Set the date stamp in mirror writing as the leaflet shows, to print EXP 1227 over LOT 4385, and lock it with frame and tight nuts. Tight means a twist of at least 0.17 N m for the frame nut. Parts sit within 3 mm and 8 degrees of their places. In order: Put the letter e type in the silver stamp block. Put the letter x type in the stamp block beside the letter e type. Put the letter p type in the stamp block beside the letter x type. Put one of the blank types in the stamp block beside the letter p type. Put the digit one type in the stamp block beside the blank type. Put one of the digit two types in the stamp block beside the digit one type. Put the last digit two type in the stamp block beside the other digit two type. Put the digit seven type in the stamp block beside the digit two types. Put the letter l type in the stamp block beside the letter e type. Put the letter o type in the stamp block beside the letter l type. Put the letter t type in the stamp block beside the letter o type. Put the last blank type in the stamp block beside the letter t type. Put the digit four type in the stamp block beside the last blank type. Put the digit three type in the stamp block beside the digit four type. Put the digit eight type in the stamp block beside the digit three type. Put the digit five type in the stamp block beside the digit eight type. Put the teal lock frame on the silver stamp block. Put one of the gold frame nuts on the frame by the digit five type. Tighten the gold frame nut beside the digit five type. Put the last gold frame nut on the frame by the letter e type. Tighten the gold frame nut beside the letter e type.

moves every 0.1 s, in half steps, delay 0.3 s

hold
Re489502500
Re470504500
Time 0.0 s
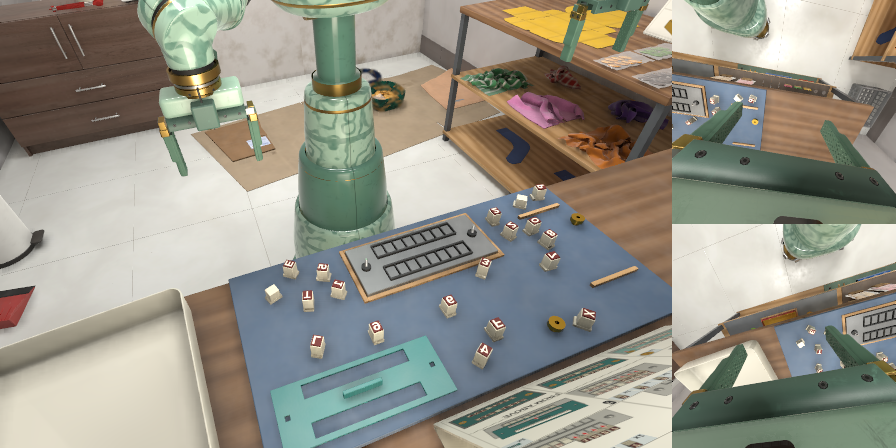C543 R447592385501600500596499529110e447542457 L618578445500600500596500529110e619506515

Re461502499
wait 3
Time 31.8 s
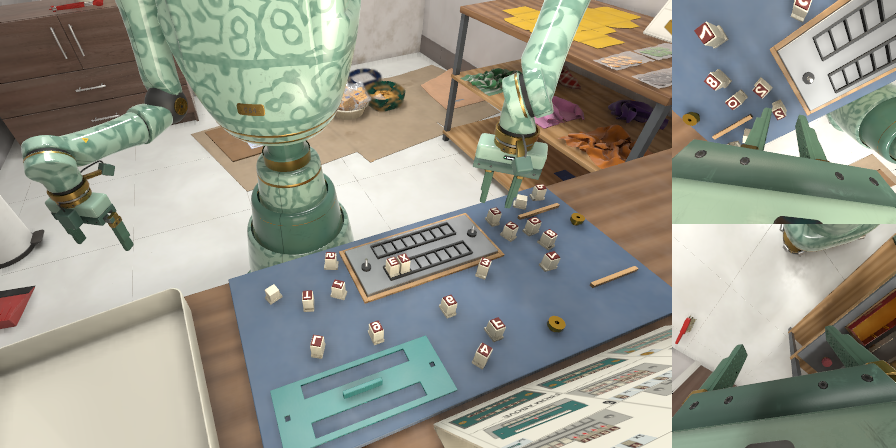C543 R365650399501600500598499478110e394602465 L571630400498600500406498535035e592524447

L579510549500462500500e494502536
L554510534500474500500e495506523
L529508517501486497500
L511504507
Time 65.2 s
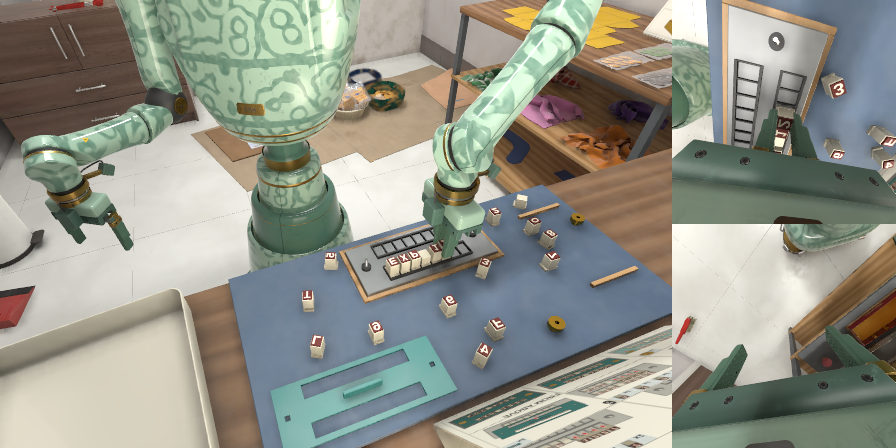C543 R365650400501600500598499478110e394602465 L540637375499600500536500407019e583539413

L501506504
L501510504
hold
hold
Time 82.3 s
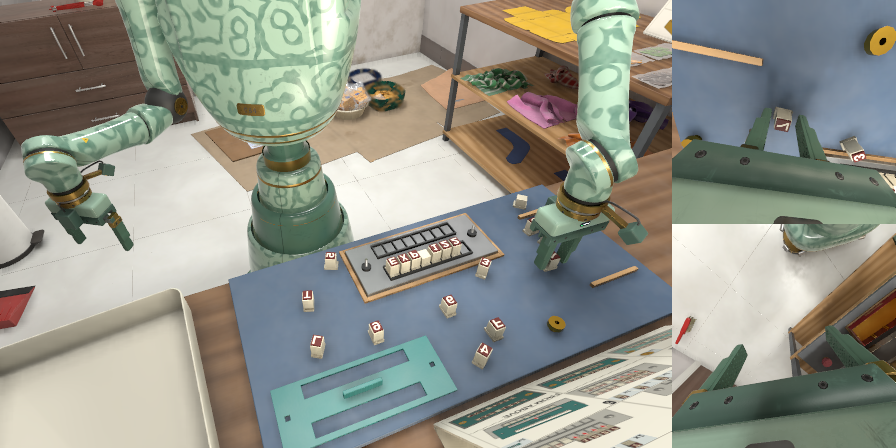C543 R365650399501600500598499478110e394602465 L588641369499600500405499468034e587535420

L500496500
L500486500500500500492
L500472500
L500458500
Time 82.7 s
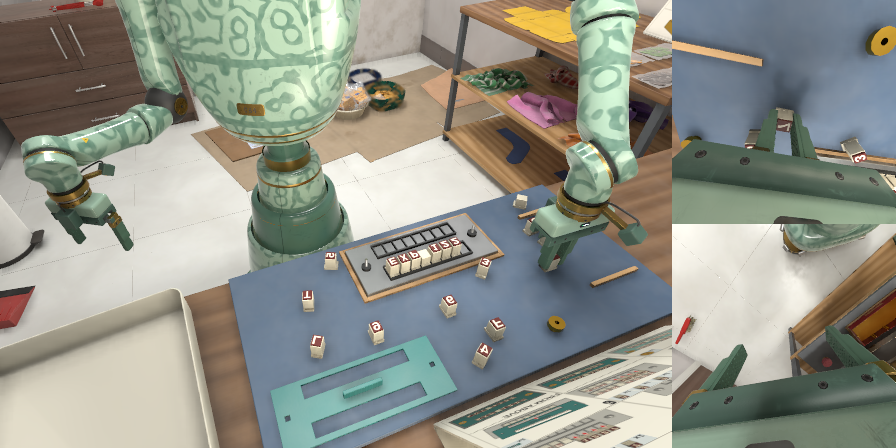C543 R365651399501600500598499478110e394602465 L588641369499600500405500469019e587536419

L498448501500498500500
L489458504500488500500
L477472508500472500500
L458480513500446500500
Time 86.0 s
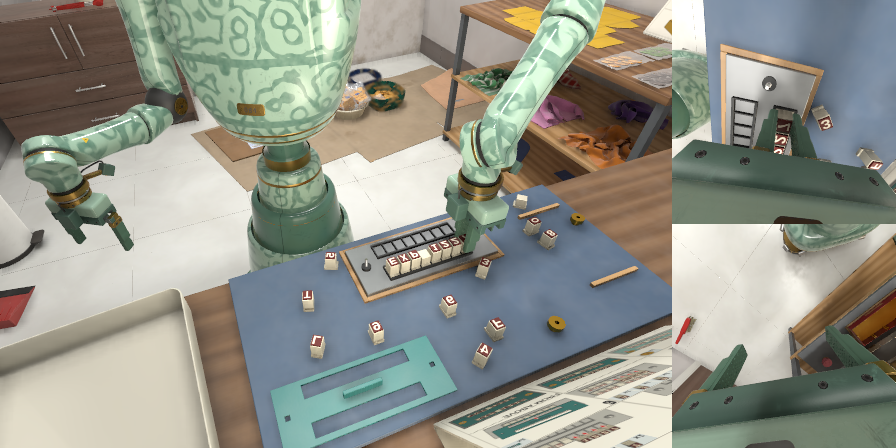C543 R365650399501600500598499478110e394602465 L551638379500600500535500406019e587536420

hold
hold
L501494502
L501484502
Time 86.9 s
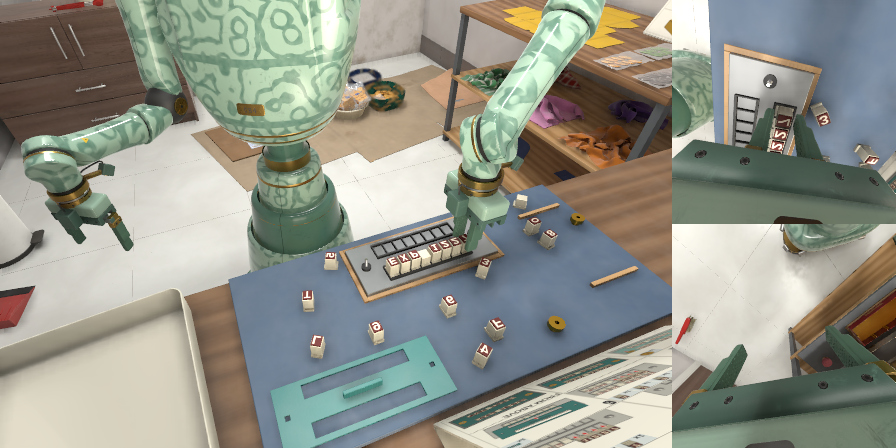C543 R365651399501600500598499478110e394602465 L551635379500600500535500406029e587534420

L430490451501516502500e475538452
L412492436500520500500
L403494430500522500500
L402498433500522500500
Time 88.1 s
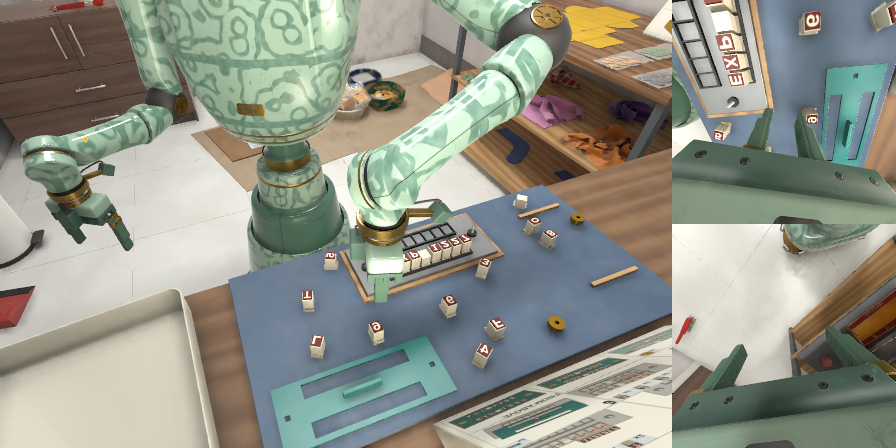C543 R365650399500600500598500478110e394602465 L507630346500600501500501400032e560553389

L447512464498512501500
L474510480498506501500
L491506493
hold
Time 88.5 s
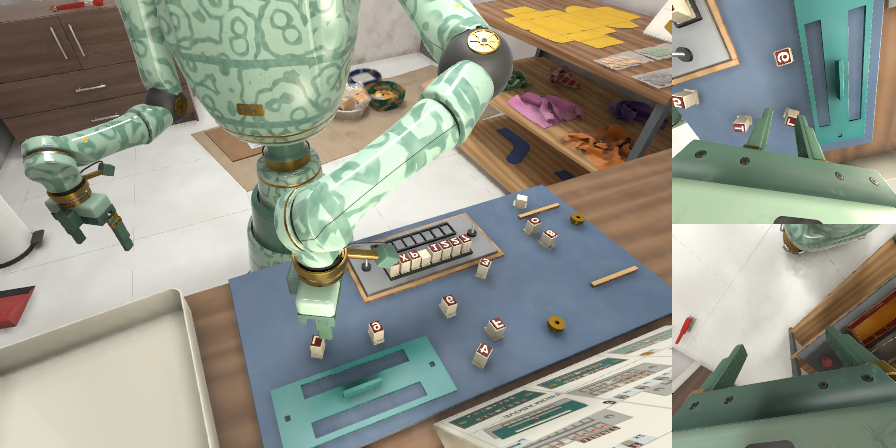C543 R364651399501600500598499478110e394602465 L487632333500600501485501401032e538555378

hold
hold
hold
hold
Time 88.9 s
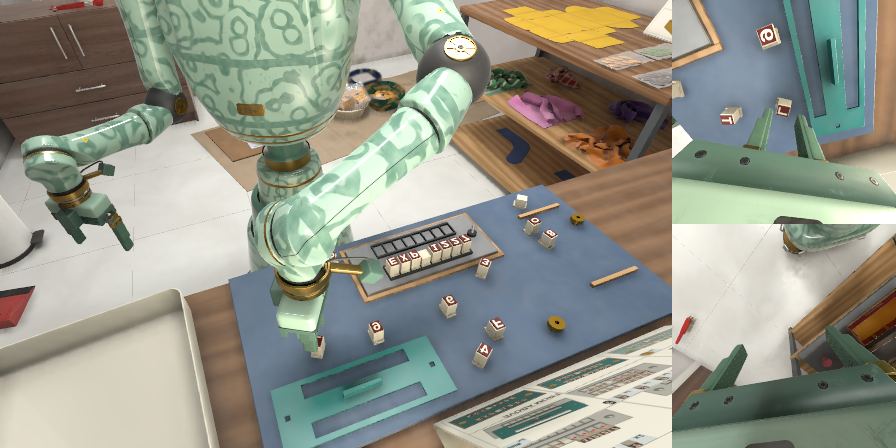C543 R365651399501600500598499478110e394602465 L483633330500600501482501402032e533556377

L503500501
hold
L503500501
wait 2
L501516502
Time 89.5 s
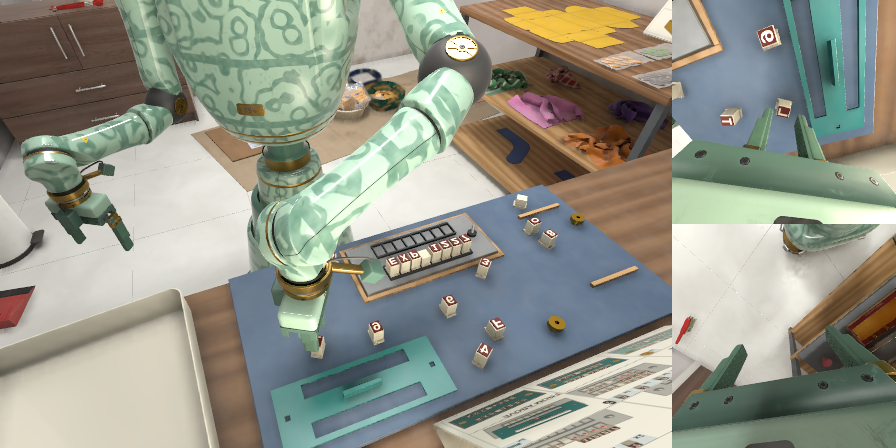C543 R365651399501600500598499478110e394602465 L484633330500600501482500402032e533556377

L503532501
L501538502
L500534500
L500522500
L500510500500502500480
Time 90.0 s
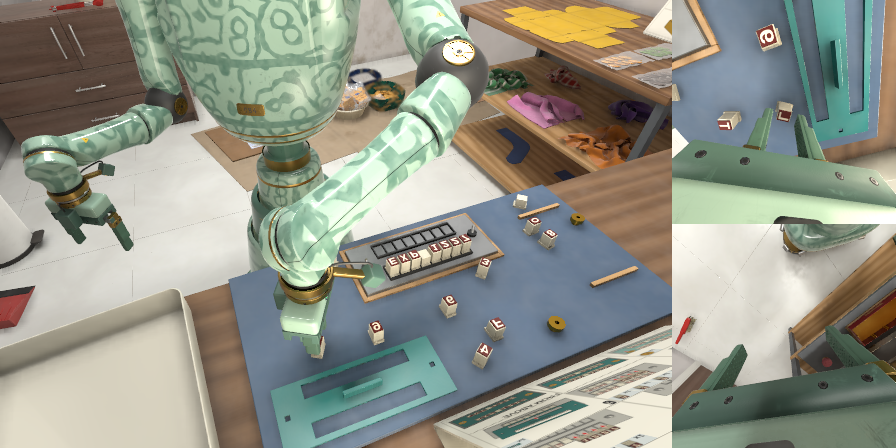C543 R365651399501600500598499478110e394602465 L484637330500600501482501402032e532558377

hold
hold
hold
L501496502
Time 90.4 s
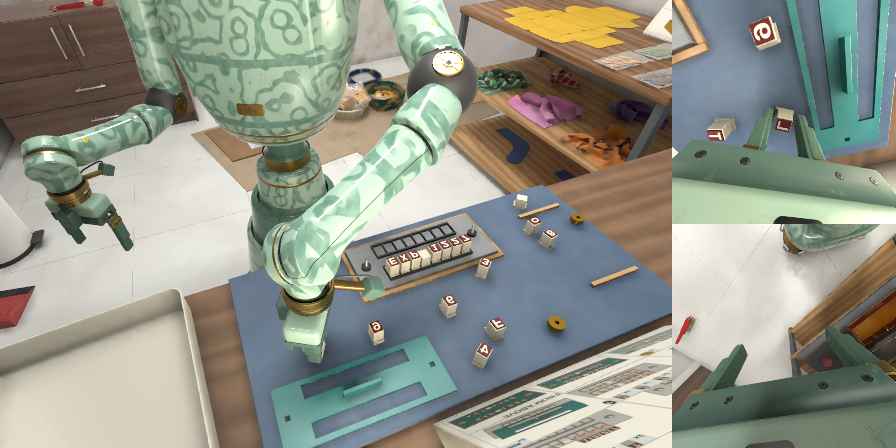C543 R365651399501600500598499478110e394602465 L484642330500600501482501402027e530560378

L501486502498500501492
L500472500
L500458500500500500500
L501450504502498499500
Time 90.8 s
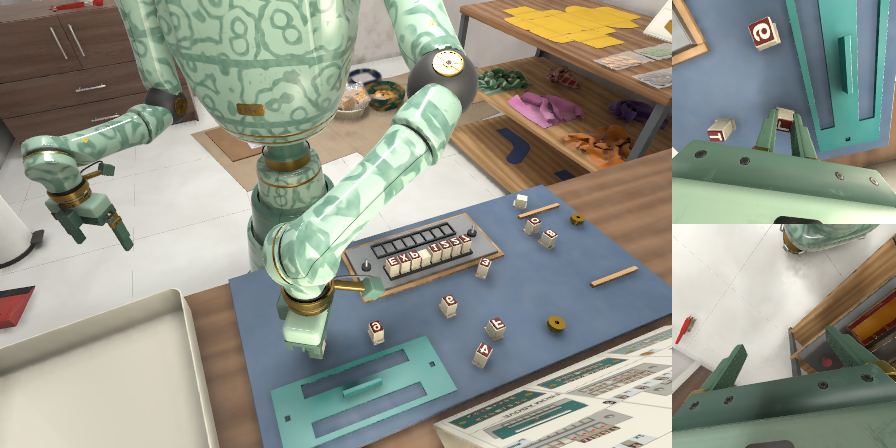C543 R365651399501600500598499478110e394602465 L484642330500600501482501402019e530560378

L507458514502494499500
L517472530500490500500
L535480558500482500500
L550482582500474500500
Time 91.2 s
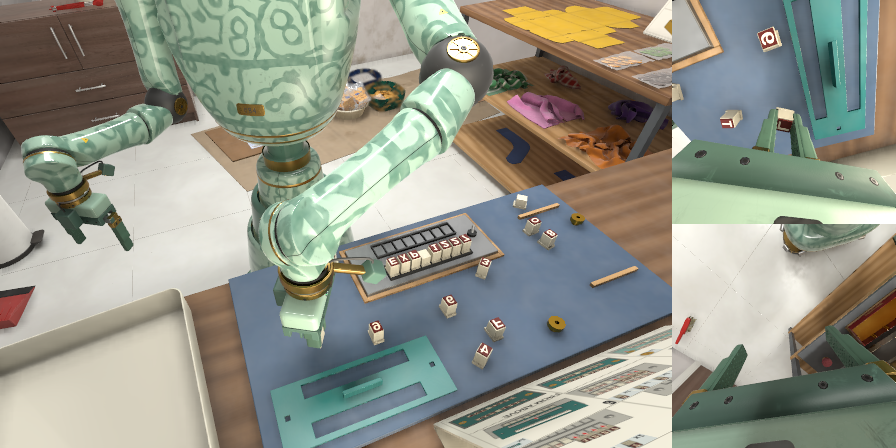C543 R365651399501600500598499478110e394602465 L484633331500600500483500402019e534556377

L558484598503470501500
L560490604503468501500
L560494604503468501500
L561496606502468499500
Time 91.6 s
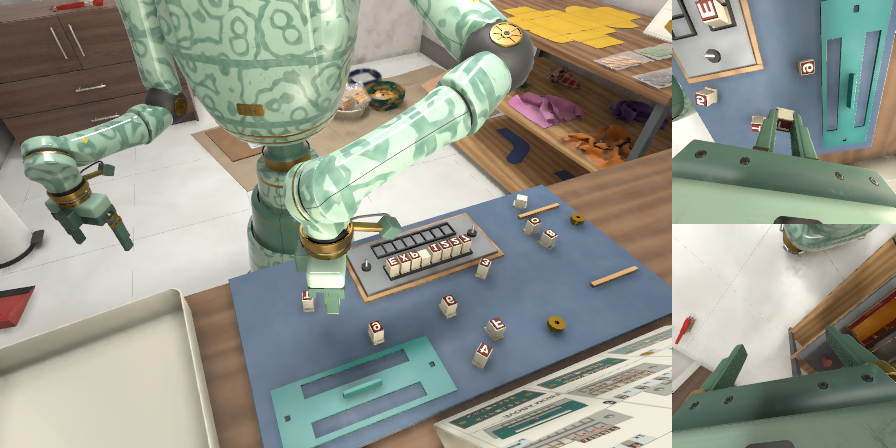C543 R365651399501600500598499478110e394602465 L492628344500600499497499400019e547554382

L557500603502468499500
L555506595502470499500
L542512572502478499500
L524512545502486499500
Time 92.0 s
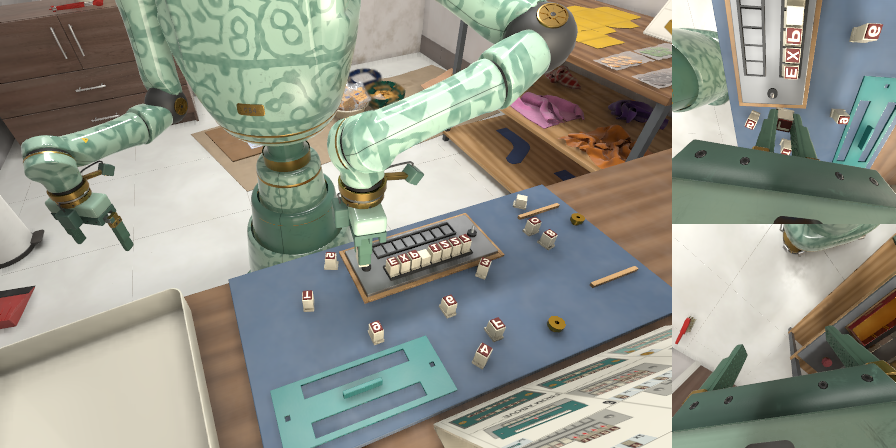C543 R365651399501600500598499478110e394602465 L505627366500600500521500402019e565552394

L509508520
L505504507
hold
hold
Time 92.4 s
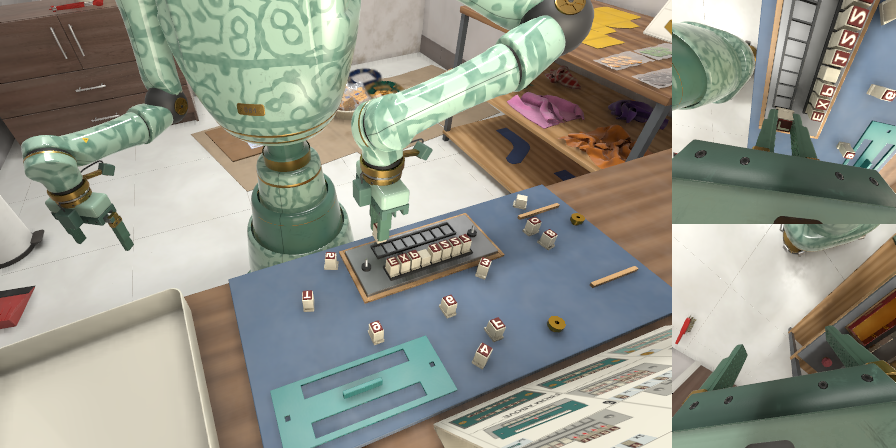C543 R365650399501600500598499478110e394602465 L512629380500600500535500406019e575550404

L500508500
L498518501e494504496
L498528501e492508494
L500532500
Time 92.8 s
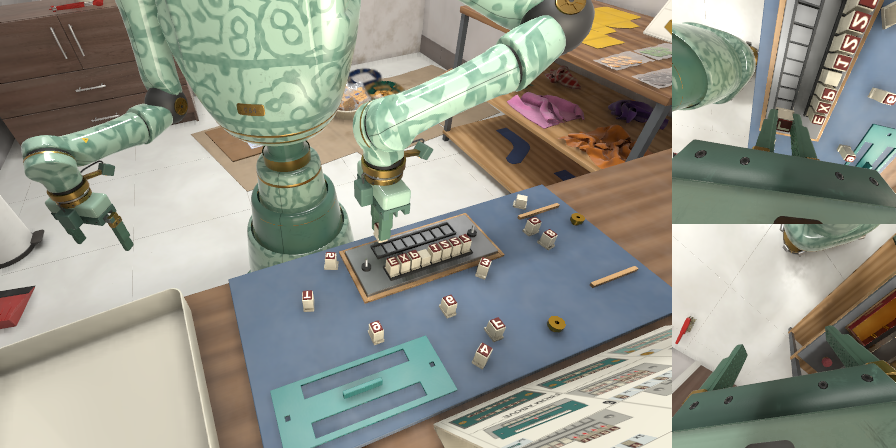C543 R365650399501600500598499478110e394602465 L512629380500600501535500406019e575550405

L500530500
L500522500
L500514500
L501508502
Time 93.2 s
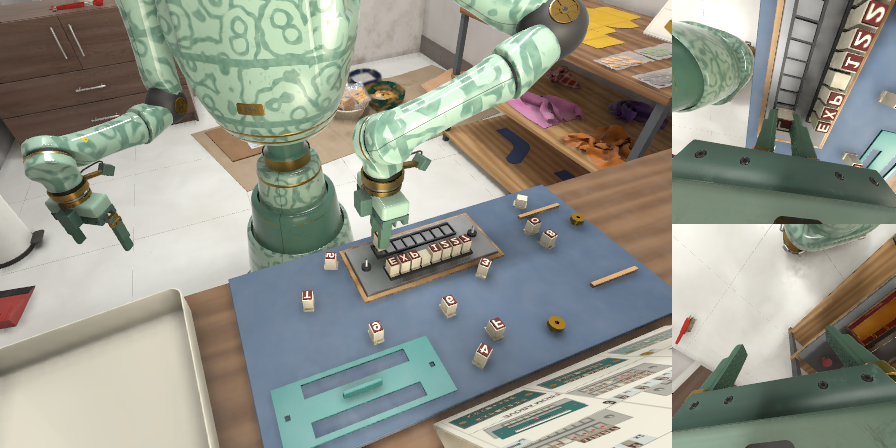C543 R365651399501600500598499478110e394602465 L512636380500600501535501406019e574552404

L501504502
hold
hold
L500500500500498500510
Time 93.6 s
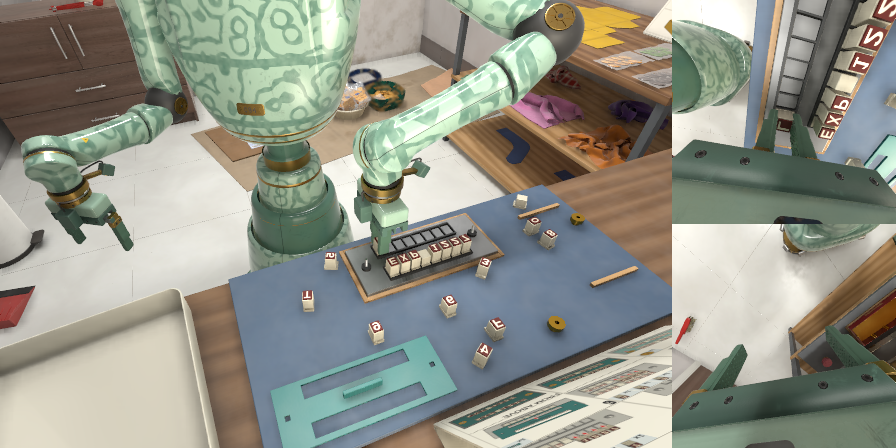C543 R365651399501600500598499478110e394602465 L512639380500600500535500406019e573554404

hold
L500500500500500500500
hold
L501496502
L501486502
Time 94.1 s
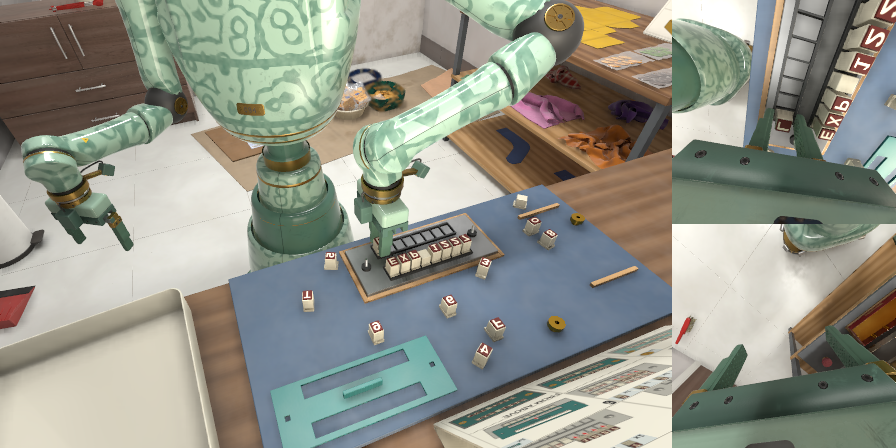C543 R365651399501600500598499478110e394602465 L512639380500600500536500407029e573554404

L500476500
L500468500
L502464499500502500500
L513470502500508500500
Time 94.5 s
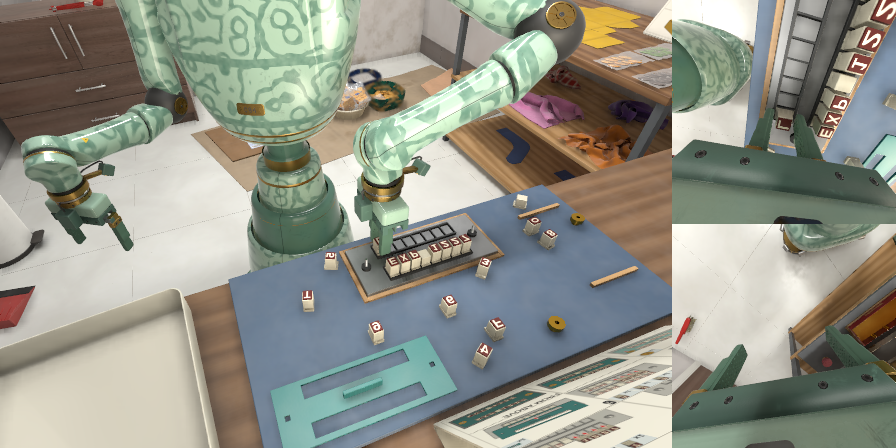C543 R365651399501600500598499478110e394602465 L512637380500600500535500406029e573554404

L532482506500518500503
L563490510500534500500
L591492512500548500500
L605494516500558500500
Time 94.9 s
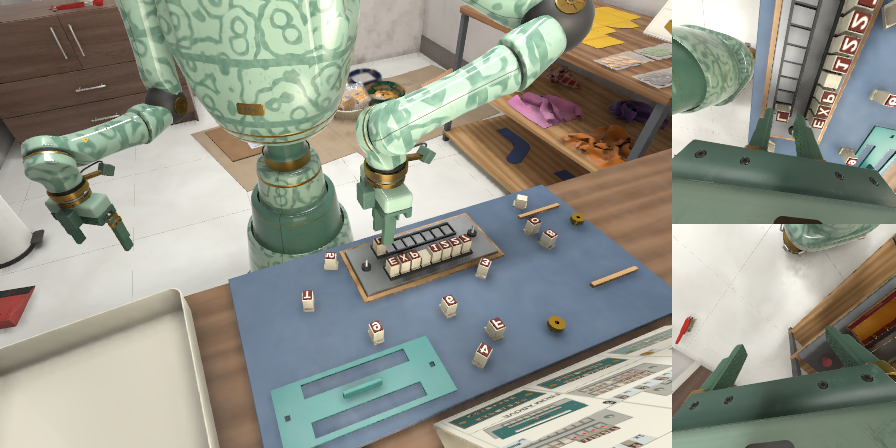C543 R365651399501600500598499478110e394602465 L514631380500600500531500405029e575550405

L610496518502562499500
L612498518502562499500
L612500518500562500500
L612502518500562500500
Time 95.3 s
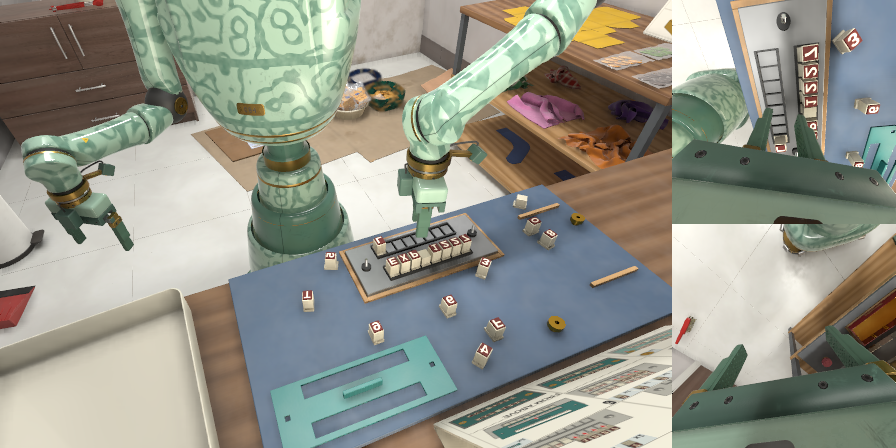C543 R365650399501600500598499478110e394602465 L533629383500600500495500400032e584539415

L612502518500562500500
L610504517500562500500
L610506517499562498500
L608508517499560498500e504478524
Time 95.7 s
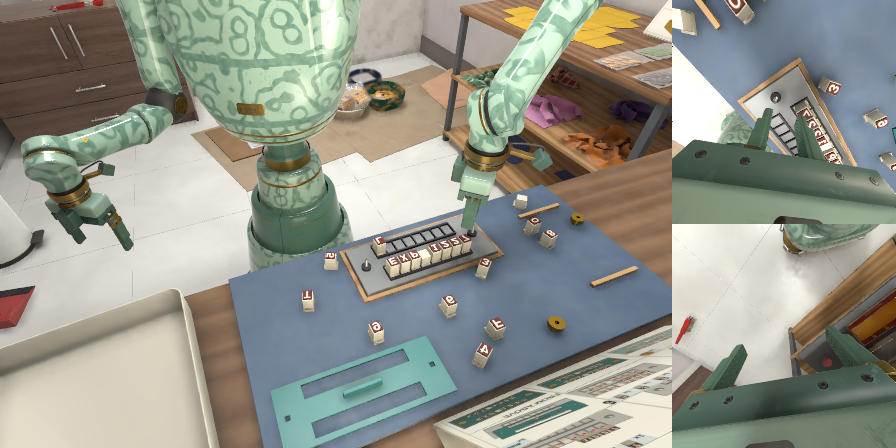C543 R365650399501600500598499478110e394602465 L557629387500600501452500412032e590527426

L601510515500556500500e504488522
L574510510500542500500e501496510
L548510509500528500500
L521506505500514500500
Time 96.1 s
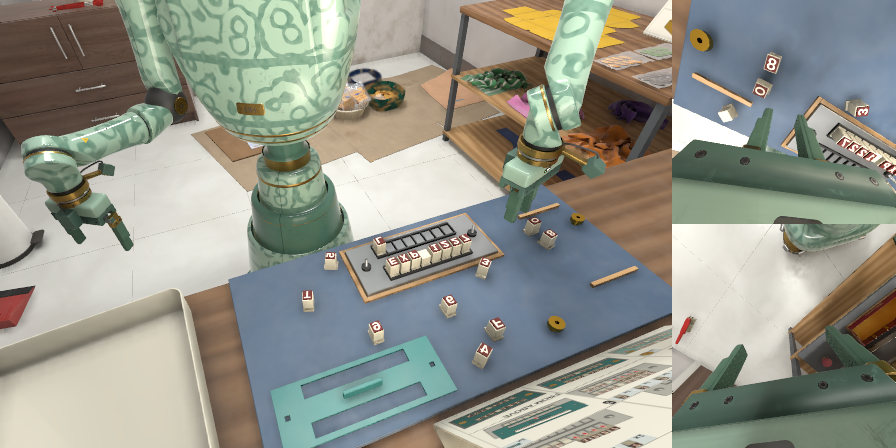C543 R365650399501600500598499478110e394602465 L580631391500600500419500441032e591519432

L507502502
hold
hold
hold
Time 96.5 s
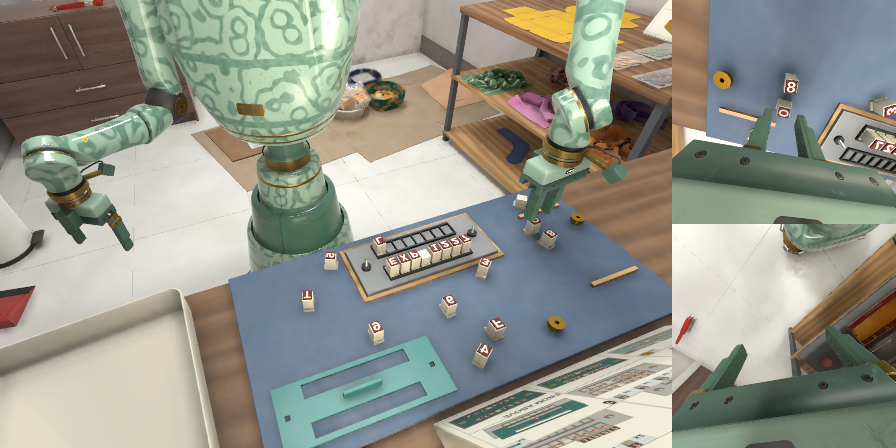C543 R365650399501600500598499478110e394602465 L588633392499600500410499456032e591519433

hold
L498500501
L496500501
hold
L500498500
L500498500
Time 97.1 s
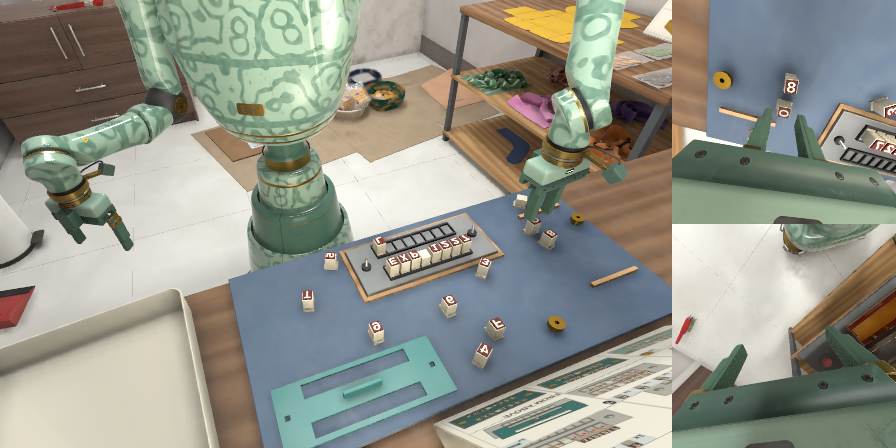C543 R365650399501600500598499478110e394602465 L588633392500600500410500456032e591519433

hold
L500508500
L499524503
L499536503
L501538502
L500528500
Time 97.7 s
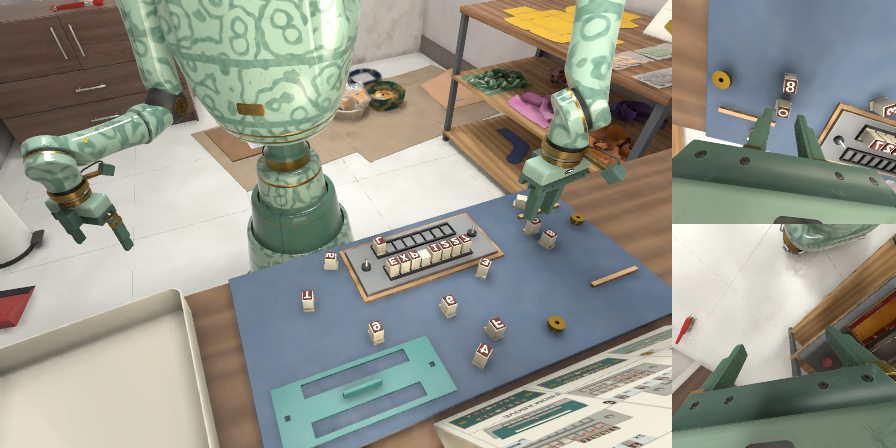C543 R365650399501600500598499478110e394602465 L588633392500600500410500456032e591520433

L498514501
L500506500500500500480
hold
hold
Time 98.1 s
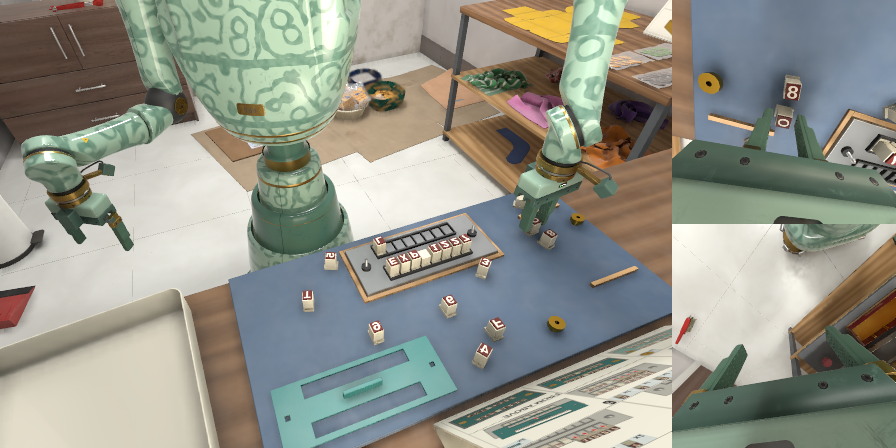C543 R365650399501600500598499478110e394602465 L588641392499600500410500456032e590525430

hold
L501492502500500500492
L501480502
L500464500
L500450500
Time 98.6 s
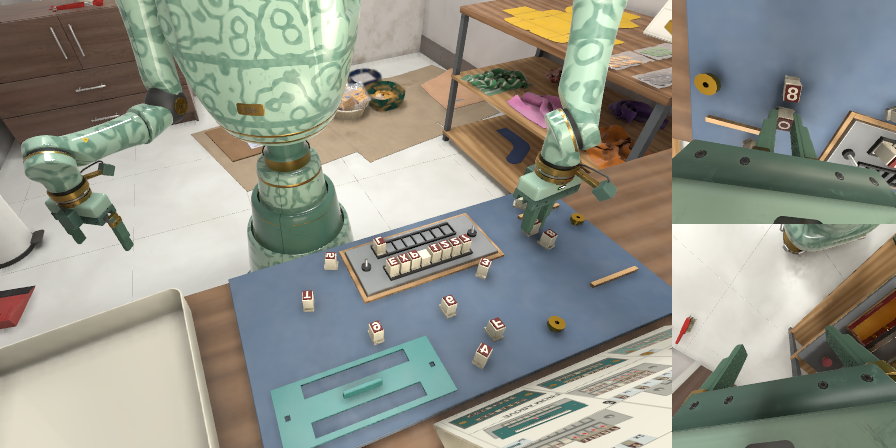C543 R365651399501600500598499478110e394602465 L588641392499600500410500456019e590525429

L491452499500506500500
L476468498500516500500
L448480491500534500500
L415484487500556500500
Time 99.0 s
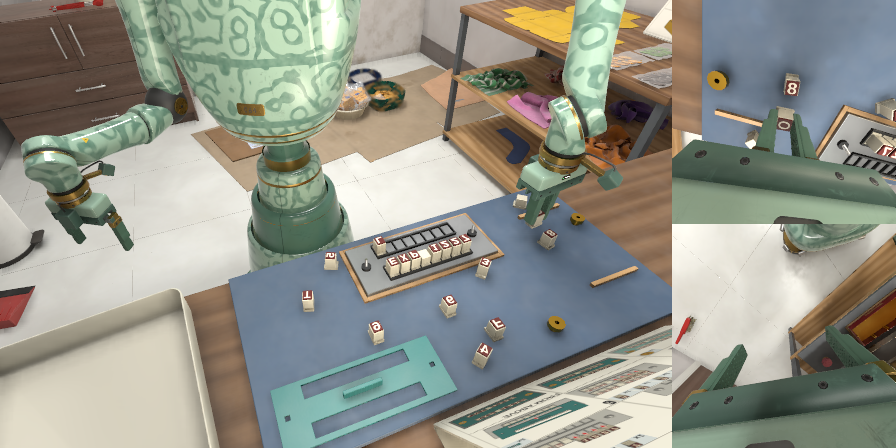C543 R365651399501600500598499478110e394602465 L588634392500600500410500456019e591520433

L391486485500572500500
L380488483500578500500
L378490484501580502500
L375492482501582502500
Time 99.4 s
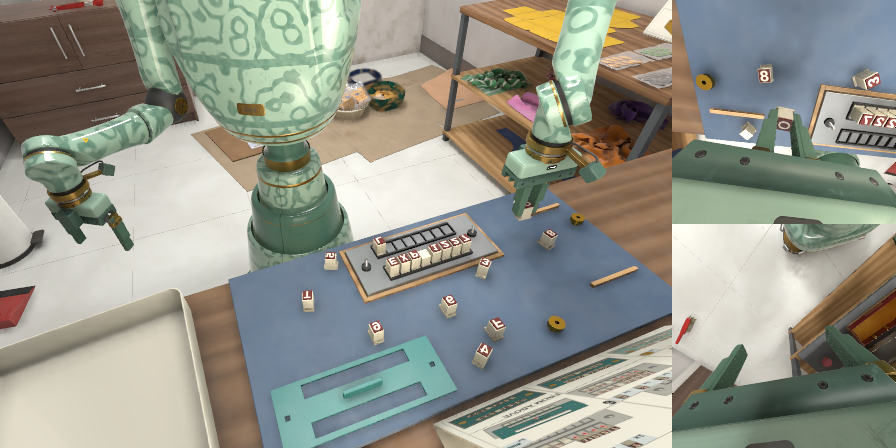C543 R365650399501600500598499478110e394602465 L578629391500600500402500480019e591518433

L378496484500580500500
L378498484500580500500
L380500483501580502500
L381504482501578502500
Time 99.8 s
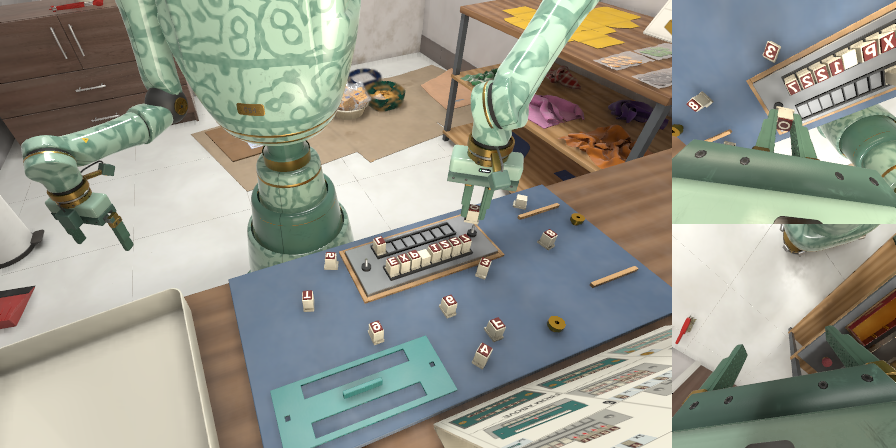C543 R365650399501600500598499478110e394602465 L552627387500600501408500539019e590526426

L400506486498564501500e455560439
L433510492498544501500e466538457
L463508496500526500500e477520472
hold
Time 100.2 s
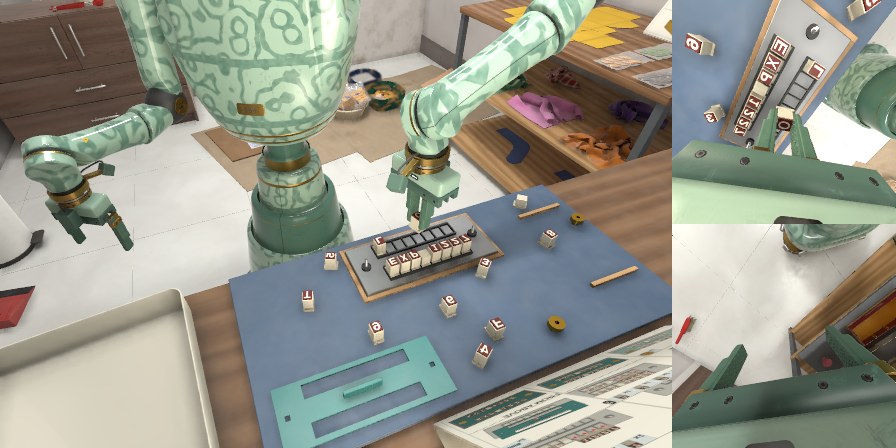C543 R365650399501600500598499478110e394602465 L526627383500600501445499584019e583542414

hold
hold
L500500500
L500502500
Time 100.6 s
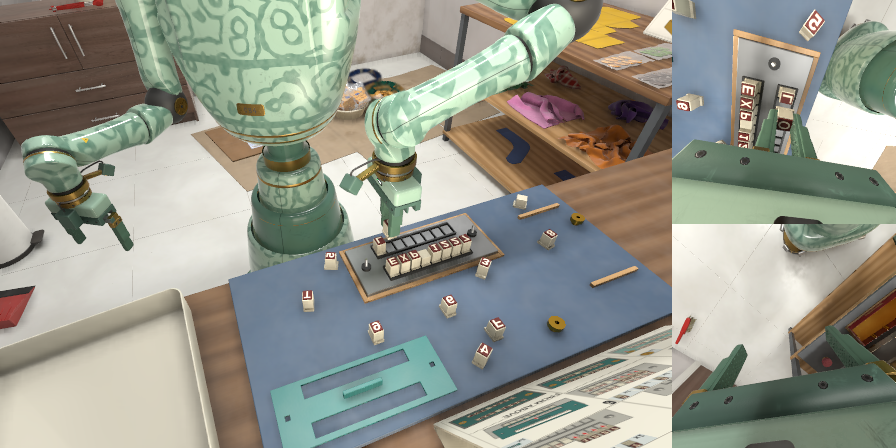C543 R365651399501600500598499478110e394602465 L517629382500600501465499594019e578547407

L500510500
L500520500
L500528500
L501532502
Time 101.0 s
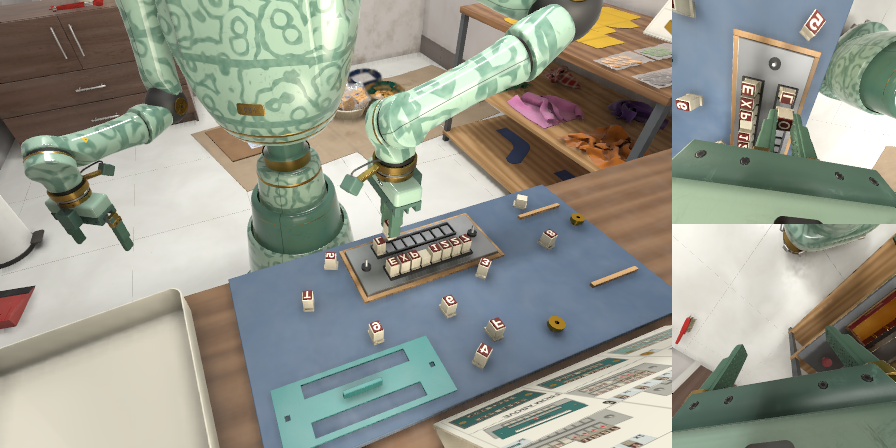C543 R365651399501600500598499478110e394602465 L517629382500600501465499594019e578547407

L501528502
L501520502
L501514502
L500510500
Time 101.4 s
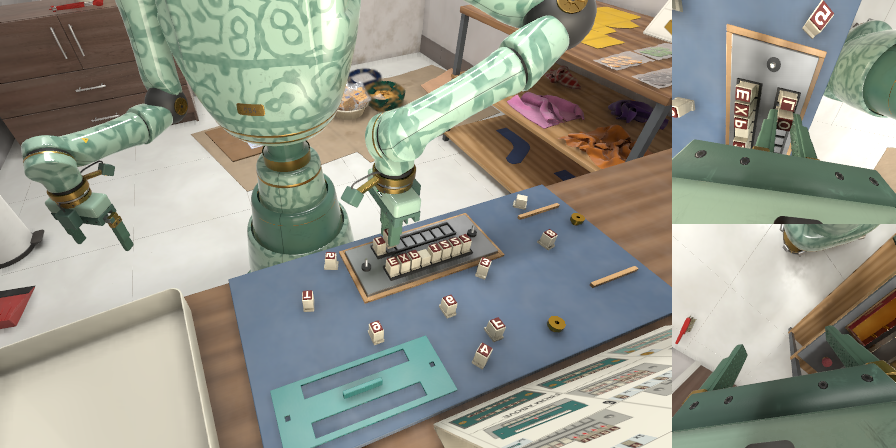C543 R365651399501600500598499478110e394602465 L517636382500600501464499593019e577550407

hold
hold
hold
L498500501500502500510
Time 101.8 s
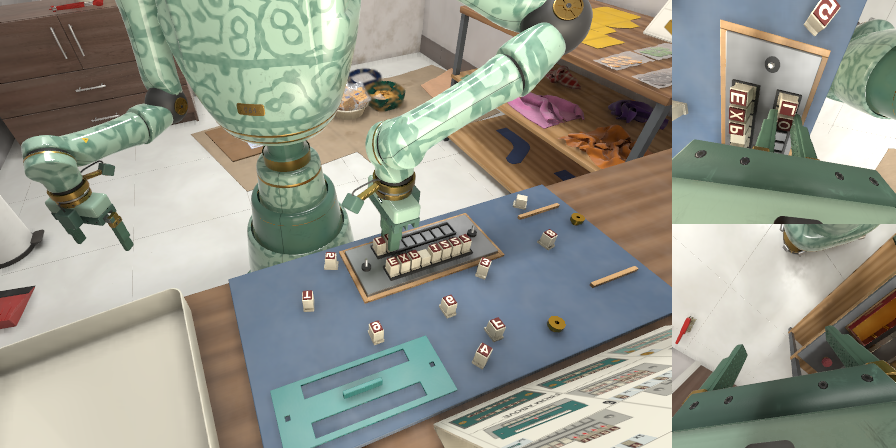C543 R365650399501600500598499478110e394602465 L517639382500600501464499593019e576552407

hold
hold
L500498500
L500492500
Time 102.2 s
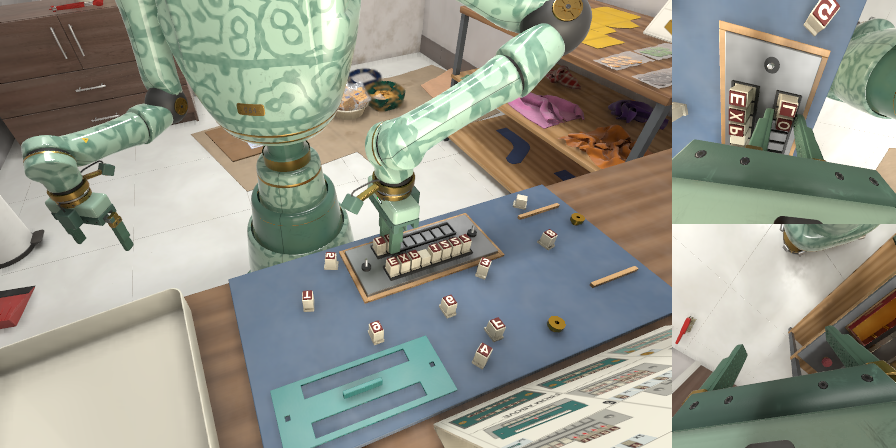C543 R365650399501600500598499478110e394602465 L517639382500600501465499594029e576552407

L500482500
L500472500
L503464501
L494466496
L480474486500504500500
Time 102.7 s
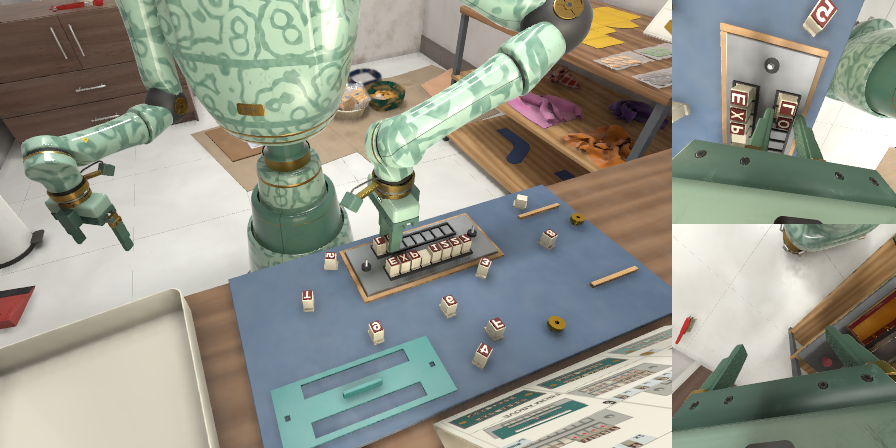C543 R365651399501600500598499478110e394602465 L517637381500600501465499594029e576551407

L455484467500510500503
L428490445500516500500
L407496429500522500503
L399500423500524500500
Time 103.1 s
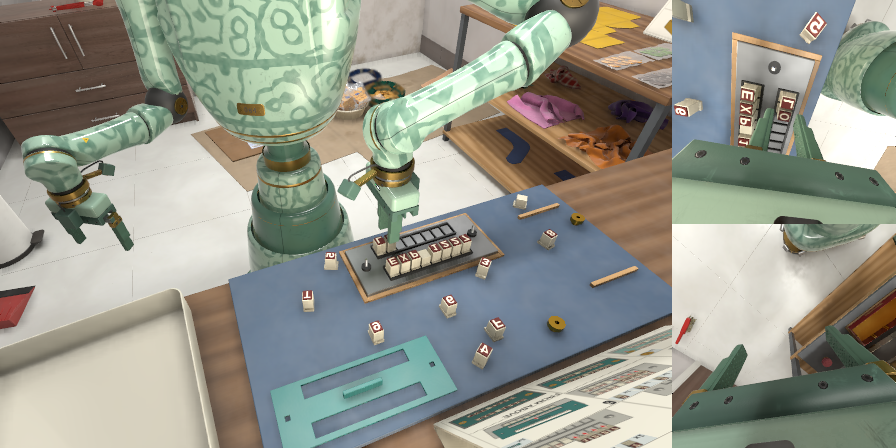C543 R365650399501600500598499478110e394602465 L515630380500600501466499594029e576549406

L397504424500524500500
L400508427498524501500
L417512440498520501500
L443516459498514501500
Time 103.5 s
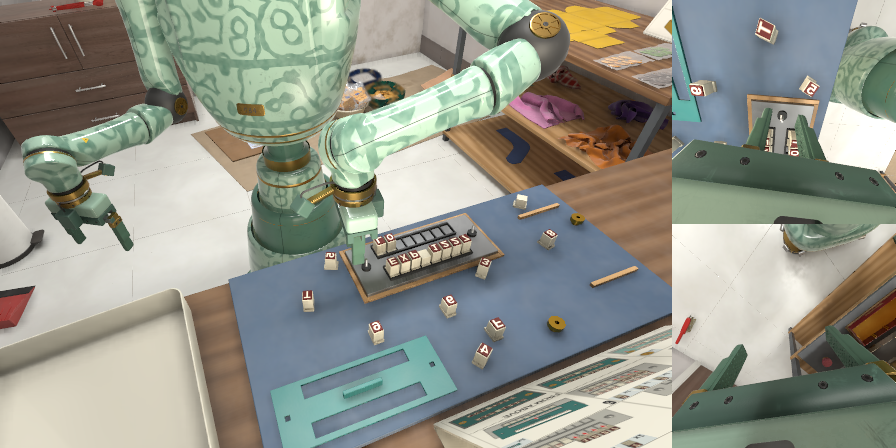C543 R365651399501600500598499478110e394602465 L497630366500600501480499598033e561556392

L471512478
L490506491498502501500
L499502498
hold
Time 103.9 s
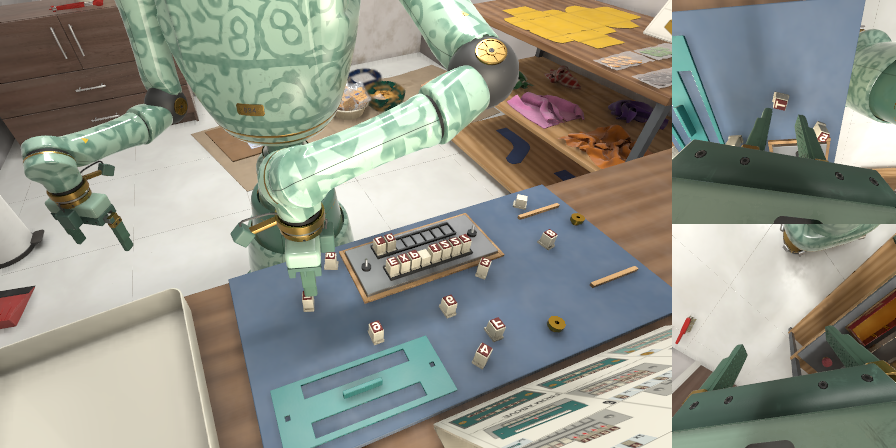C543 R364651399501600500598499478110e394602465 L480632353500600501495499600033e543559382

hold
hold
hold
L503500501
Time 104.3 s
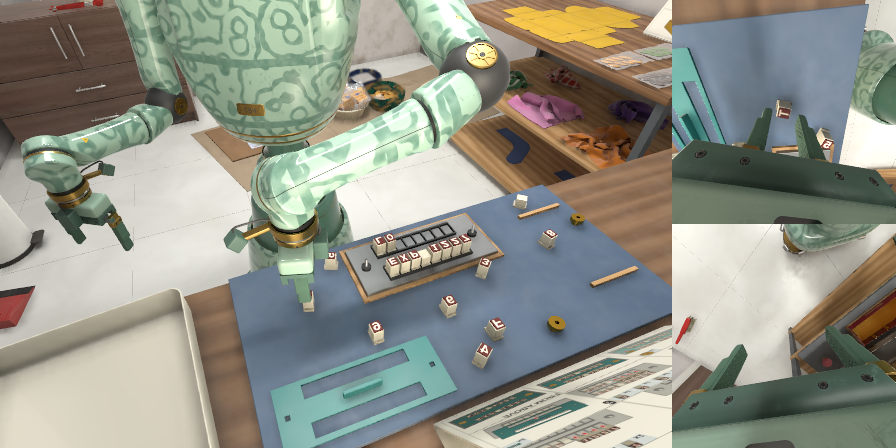C543 R365651399501600500598499478110e394602465 L479633352500600501496499600033e541559381

hold
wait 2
L502516499
L502532499
L501538502
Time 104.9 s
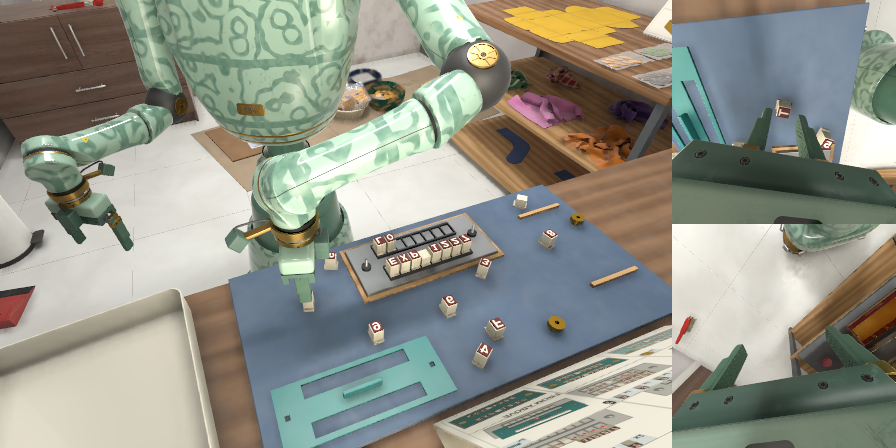C543 R365651399501600500598499478110e394602465 L479633352500600501496499600033e541559382

L501534502
L501522502
L500508500
L500502500
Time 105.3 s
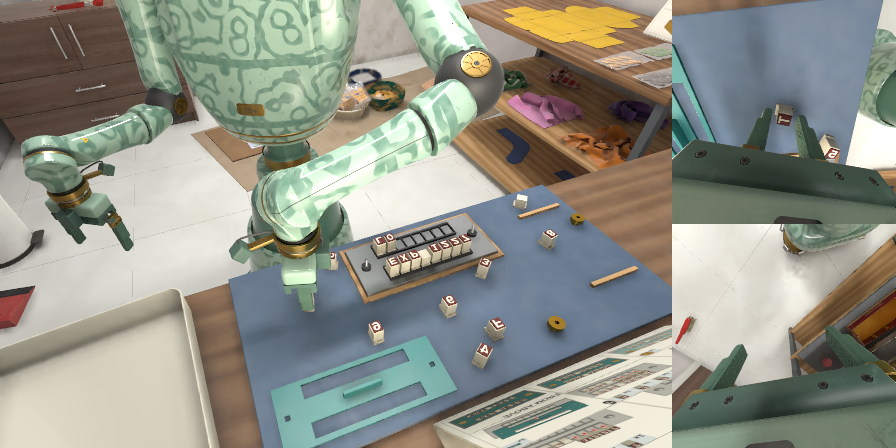C543 R365651399501600500598499478110e394602465 L479640352500600501496499600033e540562382

hold
L500500500500500500479
hold
hold
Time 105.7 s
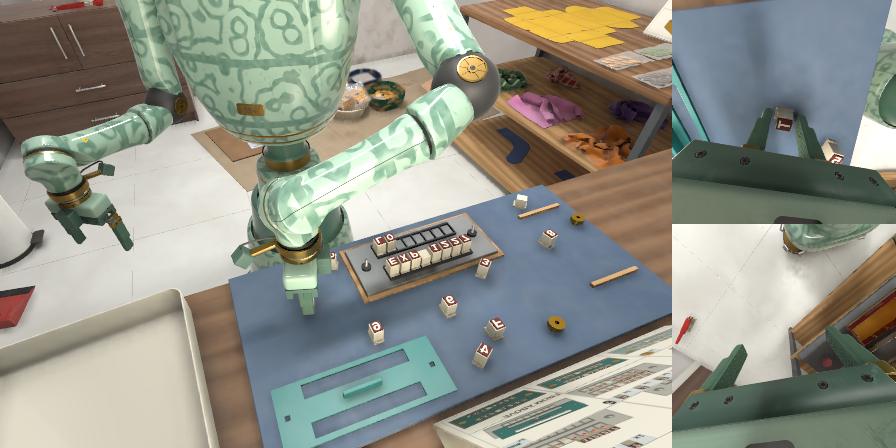C543 R365651399501600500598499478110e394602465 L479642352500600501496499600033e539563383

hold
L501492502
L501480502500500500492
L500464500
L500450500
